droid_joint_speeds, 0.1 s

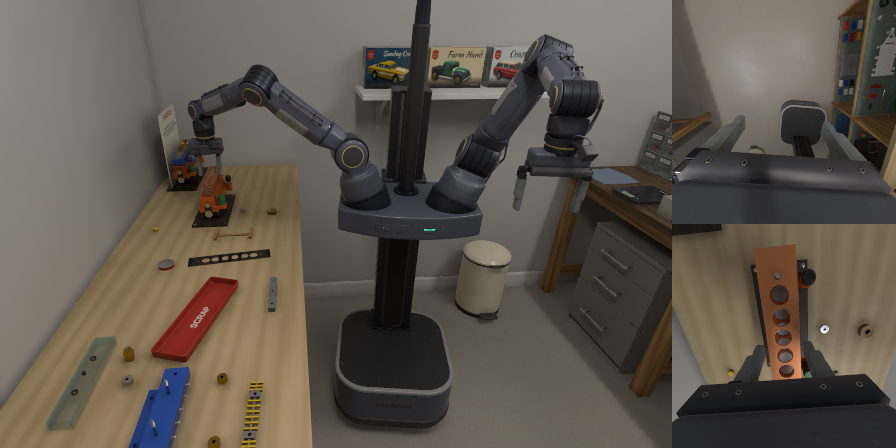R joints 77 33 -48 70 35 70 47, -55 -712 158, 1 0 -100, -17 99 0, 56. L joints -7 23 0 78 -20 83 10, 495 237 321, 0 0 -100, 0 -100 0, 110. Torso joints 574. Base. Camera 1326 -164 697, -88 -6 -47, -7 100 1

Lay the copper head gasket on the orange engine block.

[-0.31, -0.11, -0.03, 0.17, -0.10, -0.06, 0.20, 0.49, 0.00, 0.00, 0.00, 0.00, 0.00, 0.00, 0.00, 0.00, 0.000, 0.000, 0.000, 0.00]
